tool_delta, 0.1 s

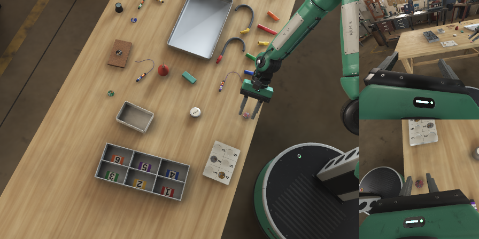R 317 1184 456, -23 71 -66, -94 0 33, 39. L 516 972 -175, -90 21 39, 44 31 84, 110. Base. Camera 1945, 5 94 34, 100 -5 0

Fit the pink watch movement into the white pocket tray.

R491497504500500500500 L500500500 B500500500
